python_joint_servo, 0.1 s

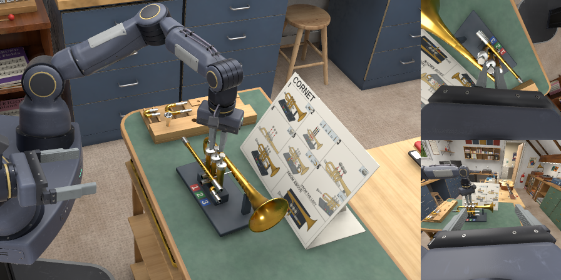R joints 39 -38 -15 137 65 72 59, 292 -264 398, 86 48 -15, 50 -86 13, 110. L joints 13 61 65 73 -67 93 -55, 548 83 192, 0 0 -100, -96 27 0, 15. Torso joints 575. Base. Camera 542 -982 1130, -1 76 -65, 99 7 7
right.servo_j([0.675, -0.665, -0.268, 2.389, 1.133, 1.262, 1.036])
right.gripper.move(0.110)
left.servo_j([0.234, 1.061, 1.139, 1.274, -1.171, 1.630, -0.965])
left.gripper.move(0.015)
torso.move(0.575)
base.move(0.000, 0.000, 0.000)

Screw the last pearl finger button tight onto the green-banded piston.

right.servo_j([0.674, -0.662, -0.272, 2.392, 1.133, 1.261, 1.029])
left.servo_j([0.238, 1.068, 1.148, 1.274, -1.179, 1.634, -0.852])
left.gripper.move(0.007)
torso.move(0.577)
